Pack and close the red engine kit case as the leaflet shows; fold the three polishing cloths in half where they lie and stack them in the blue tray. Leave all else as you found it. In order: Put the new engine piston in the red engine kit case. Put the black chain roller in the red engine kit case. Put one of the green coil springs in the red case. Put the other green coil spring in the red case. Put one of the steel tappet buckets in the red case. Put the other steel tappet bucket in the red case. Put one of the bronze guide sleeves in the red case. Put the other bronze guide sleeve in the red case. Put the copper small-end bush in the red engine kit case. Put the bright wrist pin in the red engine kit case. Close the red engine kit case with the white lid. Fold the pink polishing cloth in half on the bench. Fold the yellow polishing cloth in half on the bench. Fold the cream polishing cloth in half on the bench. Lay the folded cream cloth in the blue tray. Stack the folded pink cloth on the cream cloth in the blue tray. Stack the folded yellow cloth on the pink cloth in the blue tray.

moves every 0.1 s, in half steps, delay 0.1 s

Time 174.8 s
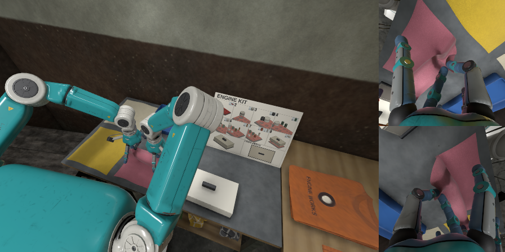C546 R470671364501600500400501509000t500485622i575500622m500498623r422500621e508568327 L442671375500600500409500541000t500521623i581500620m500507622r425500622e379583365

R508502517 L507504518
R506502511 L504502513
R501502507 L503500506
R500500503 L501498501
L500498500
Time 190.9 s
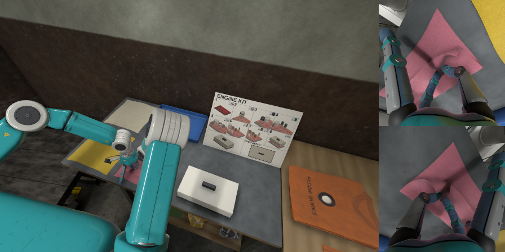C546 R465692348500600500404500528001t500493624i597500608m500508624r405500610e489576319 L436692360500600500408500538003t500508624i594500610m500492625r408500612e378595349

R500498500t500508499m500491500 Lt500491496i501500499m500511494r497500497
Rt500507497m500490497 Lt500486493i499500501m500517488r499500499
Rt500513493i497500503m500483492r500500499 Lt500483491i496500503m500521484r502500502
Rt500518489i495500504m500475487r503500502 Li494500504r504500503
Rt500519489i495500504m500474486r505500504 Li494500504r504500503
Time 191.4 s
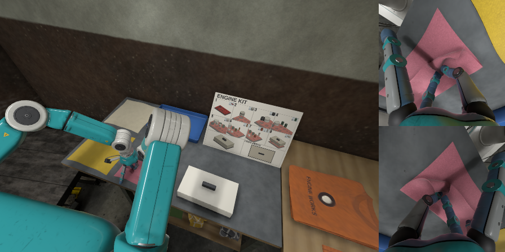C546 R465692349500600500404500528000t500493626i596500609m500506627r407500611e490576319 L436692360500600500408500538000t500505624i591500613m500492626r410500614e378595349

Ri495500504r505500504 Li494500504r504500503
Ri495500504r503500502 Li494500504r504500503
Ri495500504r502500502 Li494500503
Ri494500504 Li494500503r502500501
R503500497i494500504r502500501 L500500500i494500503
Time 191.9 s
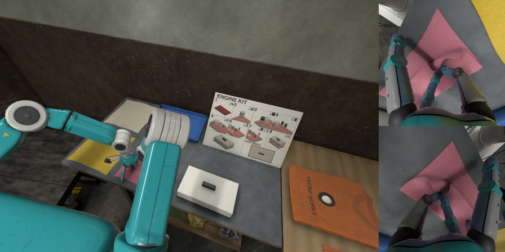C546 R465692349500600500404500528000t500492626i588500615m500504627r413500616e490576319 L436692360500600500408500538000t500505624i582500618m500492626r415500618e378595349

R503498497i494500504 L499496499i495500503
R501494499i494500503 L500494497i495500502
R500490497 L500490497
R499486496 L500486497m500522485
R497484491i496500502 L497484494
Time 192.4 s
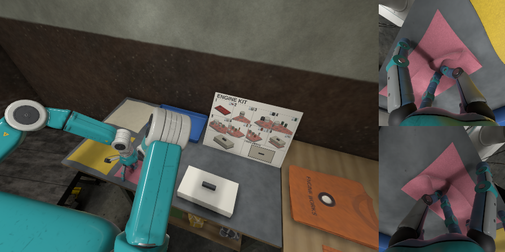C546 R465691348500600500404500528000t500492626i580500620m500504627r420500620e490575318 L436691360500600500408500538000t500505624i575500622m500493626r419500620e378594349

R496486487i496500502 L496484490
R496490484 L495488486
R495492483 L493492484
R493494482 L493496484
R495496483 L493496484
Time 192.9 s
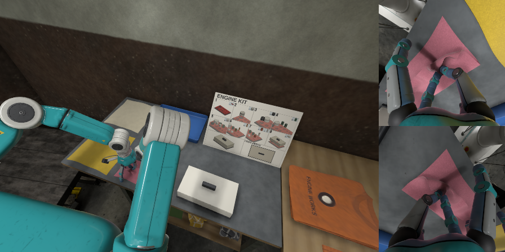C546 R464688345500600500404500528000t500492626i576500622m500504627r420500620e488572316 L434688357500600500408500538000t500505624i575500622m500492626r420500620e377591348

R496498482 L492498483
R495500483 L493498484
R495500483 L493500484
R496500487 L496500487
R496498490 L496500490
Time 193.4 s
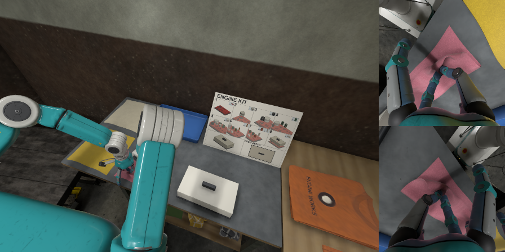C546 R463688341500600500404500528000t500492626i576500622m500504627r420500620e486570316 L433689354500600500408500538000t500505624i575500622m500492626r420500620e377589347

R497498491 L497498491
hold
R499498496
hold
hold
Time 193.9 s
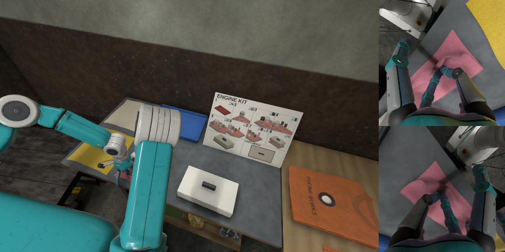C546 R462689339500600500404500528000t500492626i576500622m500504627r420500620e485570316 L432689353500600500408500538000t500505624i575500622m500492626r420500620e377588347

hold
R501496501 L500496500
R501492504 L500494503
R503488509 L503488506
R506482511 L504480510501498499500
R508474517503500500500 L507472518
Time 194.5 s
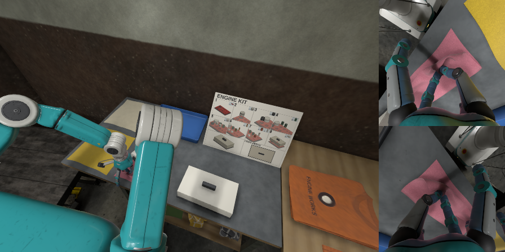C546 R463687341500600500404500528000t500492626i576500622m500504627r420500620e487569315 L433687354500600500408500538000t500505624i575500622m500492626r420500620e376588347

R510466524 L508466526503500500500
R514460531504500499500 L511460531504500499500
R517456537 L512454536504500499500
R517448540504500499500 L514448537504500499500
R517446540 L514446540504500499500
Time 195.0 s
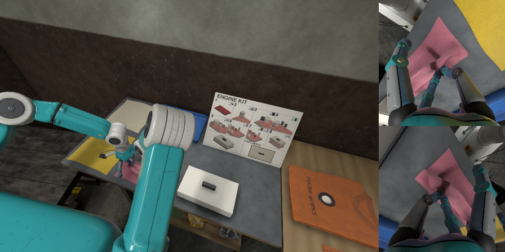C546 R466678350501600503404500528000t500492626i576500622m500504627r420500620e494567311 L436677362501600503407500538000t500505624i575500622m500492626r420500620e375586347

R517444540504500499500e526494486 L514442540506500497500
R517444540507500496500e520492486 L514442540509500497500
R517442540510500496500e509488483 L515442538510500496500
R515440538513500496500e503486483 L514442537510500496500
R514440537513500496500e503484483 L514440537513500496500
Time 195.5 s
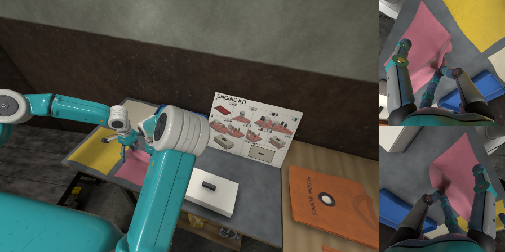C546 R471663361503600509404501528000t500492626i576500622m500504627r420500620e498564306 L440663373504599509407500538000t500505624i575500622m500492626r420500620e374583346

R514440537513500496500e503486486 L515440536513500496500
R515442536511500494500e513496487 L515440536513500496500
R515440536511500494500e516500490 L514440537513500496500
R515440536513500496500 L512440536513500496500
R514440534513500496500e509496492 L514440534511500494500
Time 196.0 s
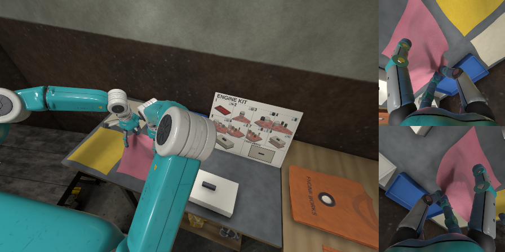C546 R476646373508597522404502528000t500492626i576500622m500504627r420500620e501562303 L444646385508597522407499537000t500505624i575500622m500492626r420500620e376579343

R512444533510500496500e511504497 L514446531511500494500
R512450530510502496500e507502499 L512450530511500497500
R511456526510500496500 L511456526509500497500
R507460521509500497500 L508460520509500497500
R507470516506500497500 L505472514
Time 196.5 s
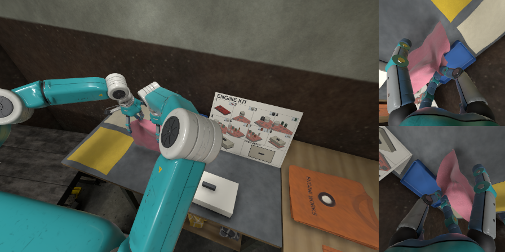C546 R478635381511595529404503528000t500492626i576500622m500504627r420500620e502561302 L447634393511595529407499537000t500505624i575500622m500492626r419500620e379579341

R504480510504500499500 L504480510504500499500
R503486506 L503488506
R500490503 L500490503
hold
L499496499
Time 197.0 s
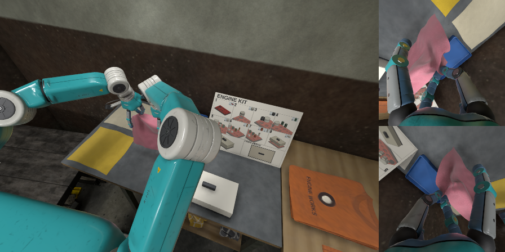C546 R479631384512594532404503528000t500492626i576500622m500504627r420500620e502561302 L448631395512594532407499537000t500505624i575500622m500492626r419500620e380580341

hold
hold
hold
hold
hold
